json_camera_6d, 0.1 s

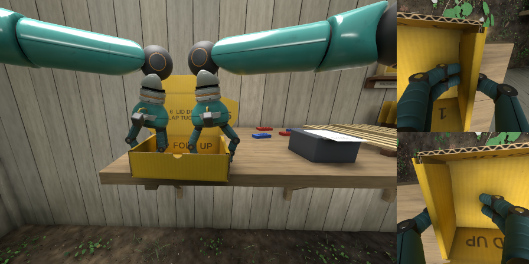R 41 68 349, 12 96 26, -99 10 10, 58, tips 0 -39 146, 12 34 147, -12 39 147. L -143 67 361, -21 94 26, -98 -22 1, 5, tips 0 11 142, 12 -11 143, -12 -11 143. Base. Head 3 14. Camera 173, 0 -97 -24
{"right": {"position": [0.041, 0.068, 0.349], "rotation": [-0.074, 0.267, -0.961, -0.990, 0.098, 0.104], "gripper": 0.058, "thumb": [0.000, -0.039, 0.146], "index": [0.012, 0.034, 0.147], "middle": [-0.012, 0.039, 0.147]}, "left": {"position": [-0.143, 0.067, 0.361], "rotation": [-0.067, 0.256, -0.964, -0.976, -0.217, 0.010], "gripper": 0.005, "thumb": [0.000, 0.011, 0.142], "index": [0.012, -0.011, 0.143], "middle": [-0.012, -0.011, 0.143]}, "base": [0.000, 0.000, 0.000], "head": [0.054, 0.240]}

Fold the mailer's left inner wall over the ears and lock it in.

{"right": {"position": [0.048, 0.056, 0.347], "rotation": [-0.067, 0.269, -0.961, -0.984, 0.140, 0.107], "gripper": 0.058, "thumb": [0.000, -0.040, 0.146], "index": [0.012, 0.028, 0.148], "middle": [-0.012, 0.041, 0.147]}, "left": {"position": [-0.141, 0.065, 0.362], "rotation": [-0.068, 0.251, -0.965, -0.976, -0.218, 0.012], "gripper": 0.000, "thumb": [0.000, -0.004, 0.135], "index": [0.012, -0.004, 0.141], "middle": [-0.012, -0.002, 0.140]}, "base": [0.000, 0.000, 0.000], "head": [0.054, 0.240]}
